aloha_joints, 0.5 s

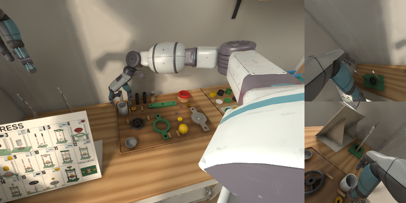R joints 95 72 -81 92 113 -53 -53, 698 -430 110, 0 1 -100, 50 87 0, 51, tips 22 9 153, 21 106 155, 8 54 93. L joints 123 15 -74 95 62 -99 73, 739 -132 455, 0 0 -100, -100 1 0, 119, tips 22 14 152, 30 -130 154, 6 -130 154. Torso joints 454. Base. Head -52 42. Camera 181 -66 638, 46 -59 -66, -79 -62 0
[2.141, 0.263, -1.290, 1.666, 1.075, -1.729, 1.281, 1.00, 0.022, 0.014, 0.152, 0.030, -0.130, 0.154, 0.006, -0.130, 0.154, 1.652, 1.256, -1.408, 1.599, 1.966, -0.932, -0.918, 0.43, 0.022, 0.009, 0.153, 0.021, 0.106, 0.155, 0.008, 0.054, 0.093, 0.454, 0.000, 0.000, 0.000, -0.907, 0.726]

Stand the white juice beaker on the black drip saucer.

[2.141, 0.262, -1.290, 1.665, 1.075, -1.730, 1.281, 1.00, 0.022, 0.014, 0.152, 0.030, -0.130, 0.154, 0.006, -0.130, 0.154, 1.638, 1.251, -1.408, 1.593, 1.963, -0.919, -0.926, 0.43, 0.022, 0.009, 0.153, 0.021, 0.106, 0.155, 0.008, 0.054, 0.092, 0.454, 0.000, 0.000, 0.000, -0.907, 0.726]
